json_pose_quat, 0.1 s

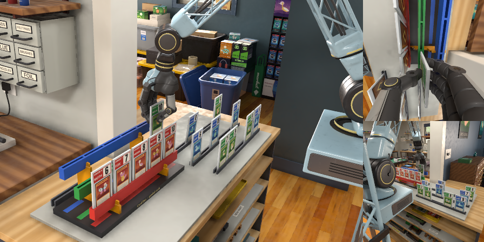R 687 180 224, 12 -2 -99, 99 -10 12, 0, tips 0 -13 175, 30 10 177, 0 10 178, -30 11 177. Base. Camera 92 1245 743, 39 -83 -40, -89 -45 5
{"arm": {"position": [0.687, 0.180, 0.224], "rotation": [0.046, 0.739, 0.670, 0.039], "gripper": 0.000, "thumb": [0.000, -0.013, 0.175], "index": [0.030, 0.010, 0.177], "middle": [0.000, 0.010, 0.178], "ring": [-0.030, 0.011, 0.177]}, "base": [0.000, 0.000, 0.000]}

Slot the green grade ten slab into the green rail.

{"arm": {"position": [0.687, 0.180, 0.218], "thumb": [0.000, 0.015, 0.158], "index": [0.030, -0.005, 0.171], "middle": [0.000, -0.004, 0.171], "ring": [-0.030, -0.004, 0.171]}}
